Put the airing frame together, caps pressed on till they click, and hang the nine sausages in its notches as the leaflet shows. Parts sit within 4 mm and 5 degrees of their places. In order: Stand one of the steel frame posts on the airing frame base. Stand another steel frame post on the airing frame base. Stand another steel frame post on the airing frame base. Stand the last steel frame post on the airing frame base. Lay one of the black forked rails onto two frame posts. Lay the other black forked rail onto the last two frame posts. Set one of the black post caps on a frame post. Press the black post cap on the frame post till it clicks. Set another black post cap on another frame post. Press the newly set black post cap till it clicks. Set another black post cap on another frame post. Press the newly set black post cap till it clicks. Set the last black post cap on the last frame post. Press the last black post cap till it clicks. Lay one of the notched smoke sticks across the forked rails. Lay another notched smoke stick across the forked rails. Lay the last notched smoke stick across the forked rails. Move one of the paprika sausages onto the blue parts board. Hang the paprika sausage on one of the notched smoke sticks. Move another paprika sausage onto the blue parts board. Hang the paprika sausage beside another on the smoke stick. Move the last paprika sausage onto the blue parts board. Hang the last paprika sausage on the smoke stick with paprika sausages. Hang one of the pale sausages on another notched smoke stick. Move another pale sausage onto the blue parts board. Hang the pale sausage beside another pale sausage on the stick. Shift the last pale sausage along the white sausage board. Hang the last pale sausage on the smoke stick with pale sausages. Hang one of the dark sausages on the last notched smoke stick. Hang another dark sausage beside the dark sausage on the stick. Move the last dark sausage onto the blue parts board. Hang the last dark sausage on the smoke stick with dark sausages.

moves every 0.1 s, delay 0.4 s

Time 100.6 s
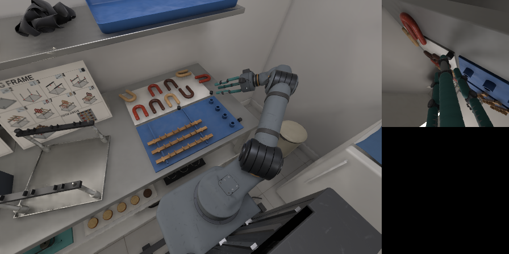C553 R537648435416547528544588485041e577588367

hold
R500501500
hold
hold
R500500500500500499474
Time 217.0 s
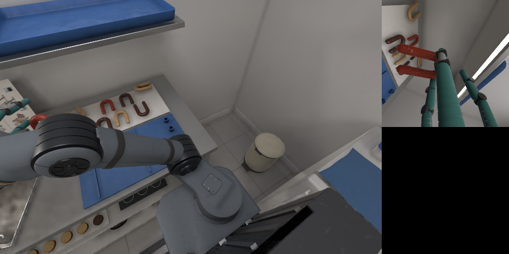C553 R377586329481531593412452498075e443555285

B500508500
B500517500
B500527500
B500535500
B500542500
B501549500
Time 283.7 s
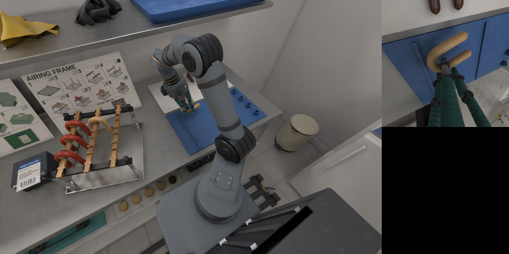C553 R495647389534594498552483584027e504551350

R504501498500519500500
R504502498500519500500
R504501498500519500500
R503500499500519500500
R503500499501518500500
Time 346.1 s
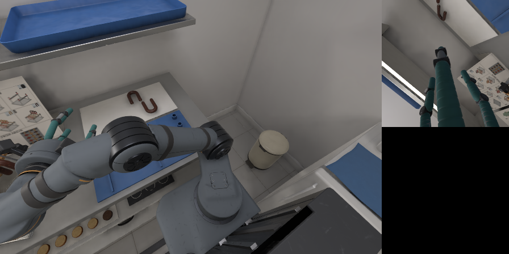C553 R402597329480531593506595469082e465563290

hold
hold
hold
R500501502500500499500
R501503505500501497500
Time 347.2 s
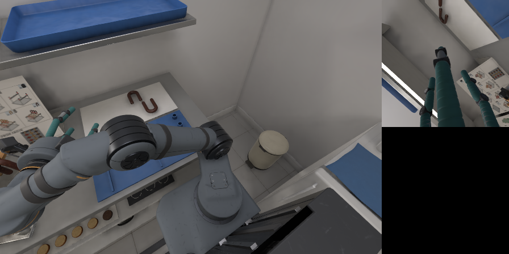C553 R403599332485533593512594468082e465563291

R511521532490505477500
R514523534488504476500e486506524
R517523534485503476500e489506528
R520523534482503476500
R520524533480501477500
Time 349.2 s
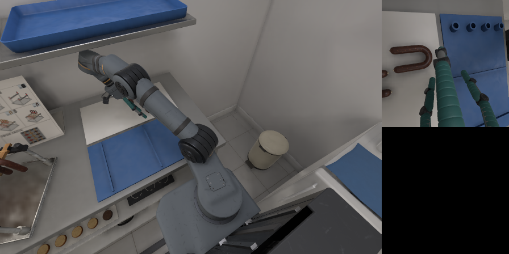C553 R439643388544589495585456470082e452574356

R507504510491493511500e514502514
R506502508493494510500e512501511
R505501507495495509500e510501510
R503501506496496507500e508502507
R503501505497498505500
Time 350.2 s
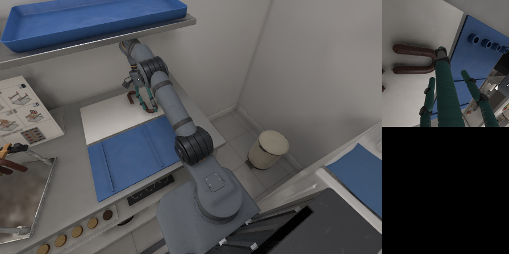C553 R445647397517594470598483502082e464576369

hold
R500503499503500501500
R500508499507500504500
R500513498512499507500
R499516498515500509500
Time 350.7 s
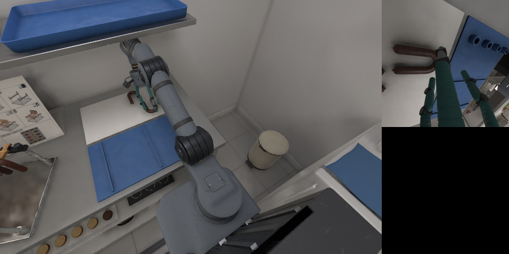C553 R445647397517594470599483502082e464576369

R498515498515500509500
R499513499513500507500
R499509500508500505500
hold
hold
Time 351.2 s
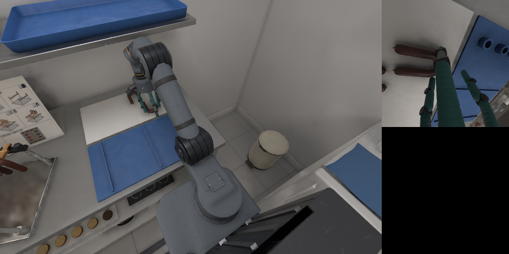C553 R445655396505599491600495500082e470557358

hold
R500500499500499500488
hold
R500500500500500499500
hold
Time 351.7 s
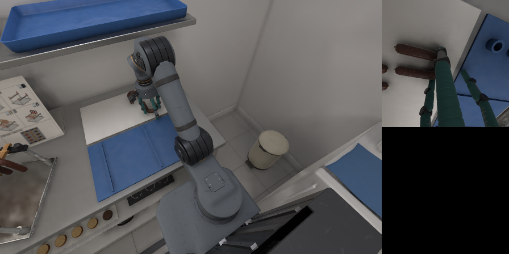C553 R445657396501600498600499500082e472554355

R500500500500500500500
hold
hold
R501497499500499500500
R501493497500497500500
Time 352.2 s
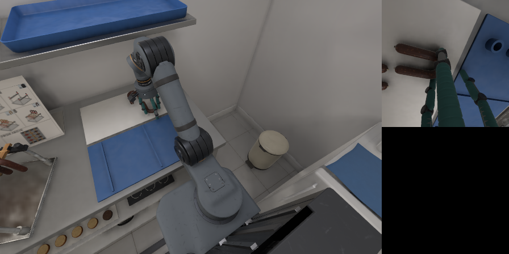C553 R445657396501600498600499500074e472554354

R502489493500494500500e501492490
R503487488500490500500
R504489485500485500500
R505492483500482500500
R504494483499481500500
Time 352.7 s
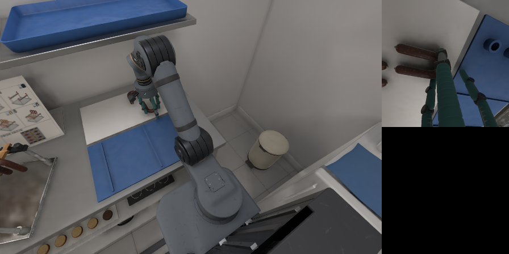C553 R445654394501600498600499505074e473552352

R502495484499481500500
R501497485500481500500
R501498486500481500500
R500497486499482500500
R500497486499482500500
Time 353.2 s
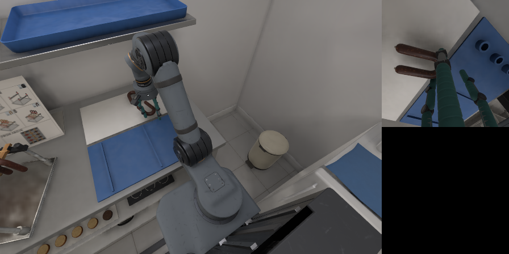C553 R447650387501600499594499534074e475547346

R501498486500481500500
R500498486500481500500
R499497486499481500500
R499497487499482500500
R498496488500482500500
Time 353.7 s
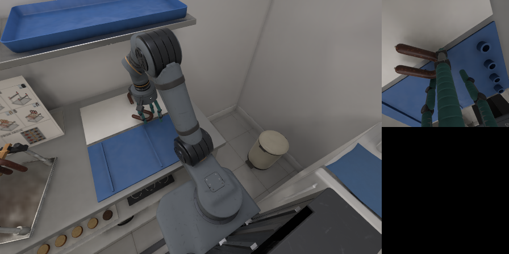C553 R448649378501600500573499569074e478543339

R497495488500481500500
R496496488499481500500
R496496489499481500500
R496495489500481500500
R496495489500482500500
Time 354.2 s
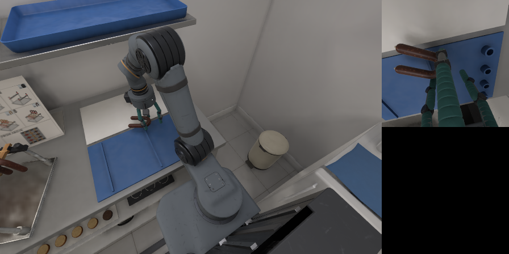C553 R446647371502600500543499590074e480541334

R496495489500482500500
R496496489499481500500
R496496488499481500500
R495495489500482500500
R494494488501482500500
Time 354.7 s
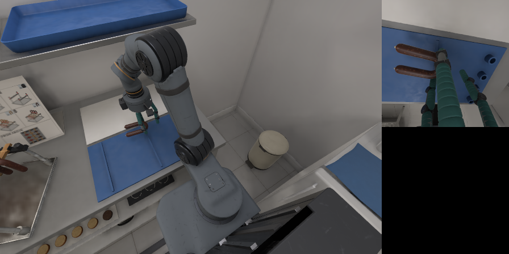C553 R444644365502600501511499599074e480540331

R492493487502482500500
R488489486505484498500
R483484484509487497500
R477480483513489496500
R473477481515490496500
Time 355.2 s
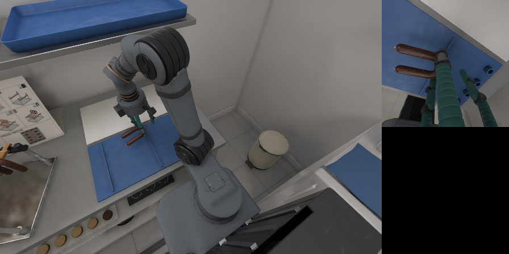C553 R441641358501600503472497596074e482538326

R471476481516490496500
R471476481516490496500
R470476481516490496500
R470477481515490496500
R471477481516490496500
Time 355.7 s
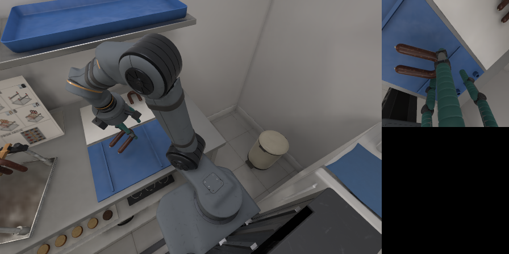C553 R428630348505596528450478584074e477537312

R471476481516490496500
R470476481516490496500
R470476481516490496500
R470476481517490496500
R470475480517490496500
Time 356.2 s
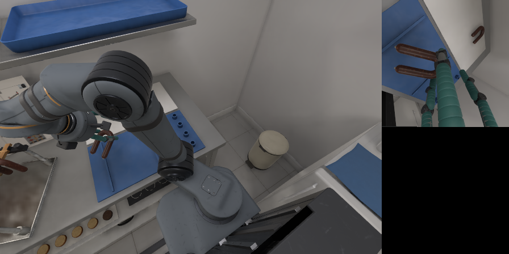C553 R412616337504583556434460563074e465538299

R470475480516490496500
R470476481516490496500
R470476481517490496500
R470476481517490495500
R471476481516490496500
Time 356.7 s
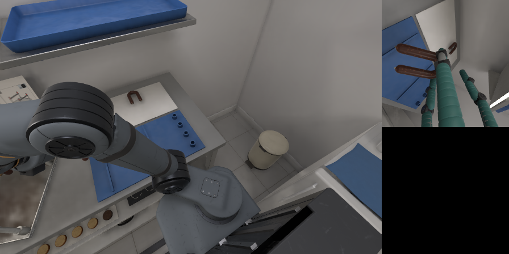C553 R395602326496562578421451535074e453541284

R473478483514491497500
R480484487511493497500
R487490492507495498500
R494495496
R499498499501499500500
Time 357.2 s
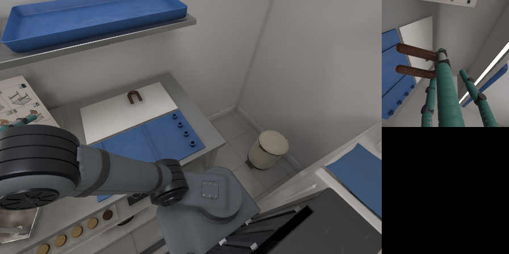C553 R380590316486540591414450508074e445546272

hold
hold
B500501500
B500508500
B500520500
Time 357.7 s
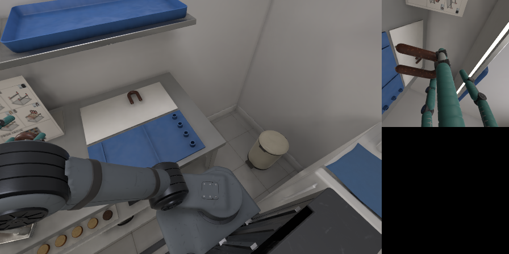C553 R376586313481532593412452498074e442548267

B500534500
B501546500
R497501499501501500500 B501555500
R498501500 B500558501
B500558501
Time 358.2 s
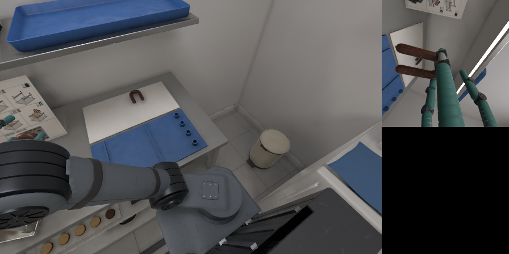C553 R375586313481532593412452498074e441547267

B500555500
B500548500
B501538500
B501525500
R502499502500499500500 B500511500
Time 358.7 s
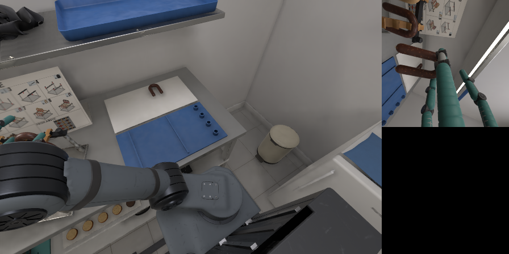C553 R376586313481531593412452499074e442548267

hold
hold
hold
hold
hold
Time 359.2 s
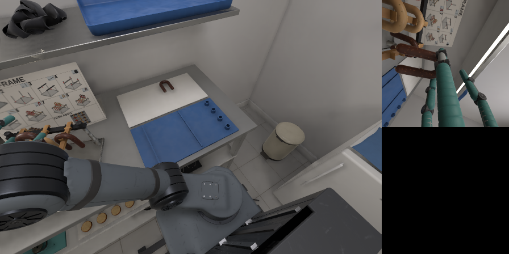C553 R376587313481531593412452498074e442548267

hold
hold
hold
R501504501
R502509502499500500500
R503520502
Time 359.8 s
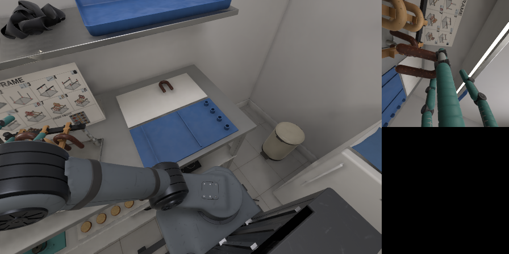C553 R375586313481531593412452498074e442548267

R503530502498500500500
R502537500
R501540499499500499500
R500533499
R500521500
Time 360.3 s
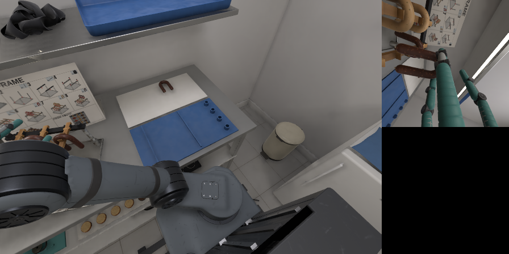C553 R376595314481532593412452498074e440549267

R501510500
hold
hold
hold
R500502500
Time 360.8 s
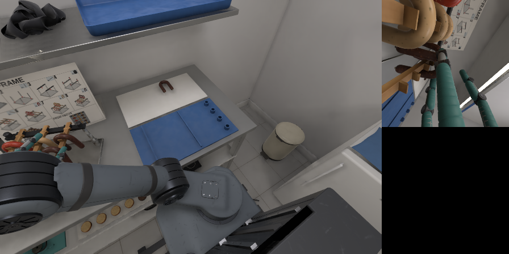C553 R377610313481533593412452499074e436554266

R501504499
R501507500
R500510501500501500500
R500509502
R500505501
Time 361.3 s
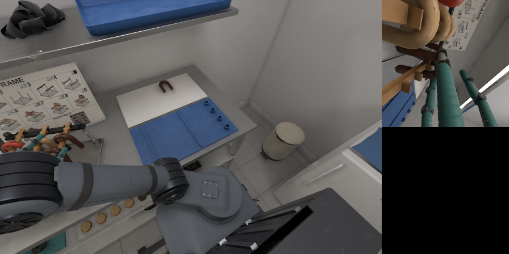C553 R377610313481533592412453499074e436554266

R500502501
hold
R500500500
hold
hold
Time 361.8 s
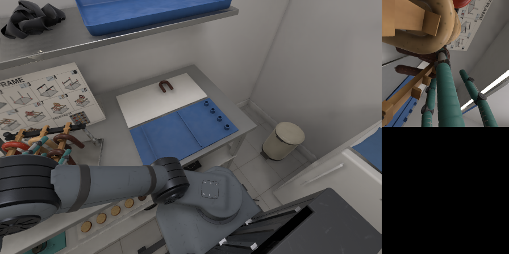C553 R377614314482533593412453500074e434556266

hold
hold
R501500500
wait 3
R500500500500500501510
R500500500501499501508
hold
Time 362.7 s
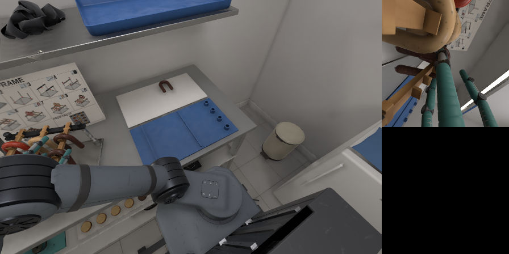C553 R377614314482533593412453500074e434555266

R500499499500500500500
R501495496
R503490492
R512483492
R522476495
R534473502
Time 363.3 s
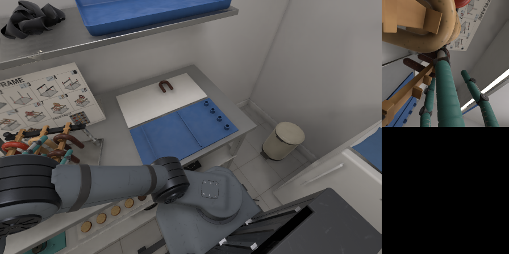C553 R377614314481532593412452499082e434555265

R542472507500501500500
R545472511
R544473511
R536479509
R524486506
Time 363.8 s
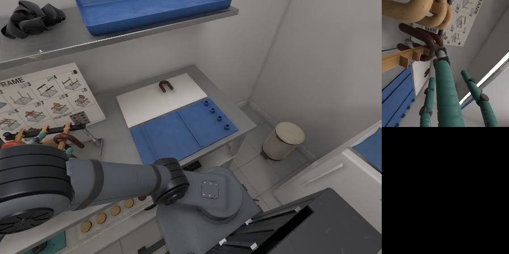C553 R389602312480533592412452498082e449544269

R511493503
R503498501
hold
hold
R489505498499500500500
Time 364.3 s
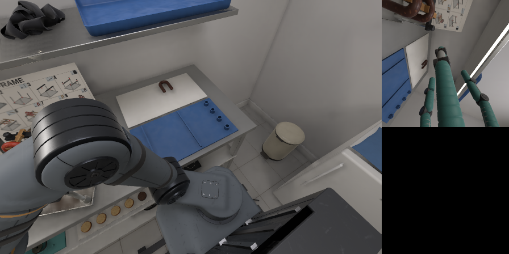C553 R408591316480533592413452499082e465538276

R476511495497500500500
R462517493495500501500
R454521491493500502500
R454523491493500502500
R459524492494499502500
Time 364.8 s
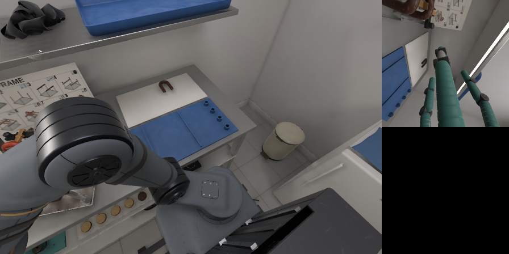C553 R404592315481534592412452500082e460539274

R470525496
R481526500498498501500
R490522506
R495517509
R498513509
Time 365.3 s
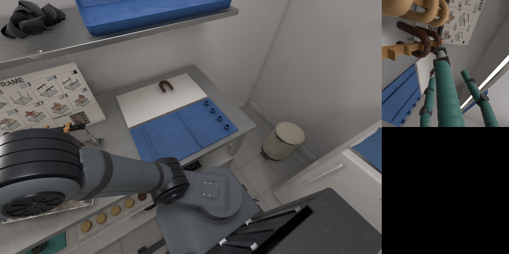C553 R382604311482543589414450507082e442548269

R498509507
R499504503
R500501501
hold
hold
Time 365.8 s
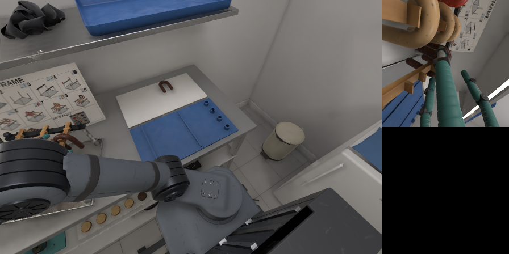C553 R378614315481543588414449506082e438552270

R500500500500500500489
hold
hold
R500499500
R500496500
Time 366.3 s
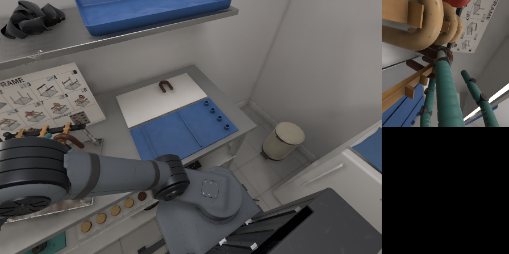C553 R377615316480544588414449506082e438551271

R500494500
R500493500
R500493500
R500495500
hold
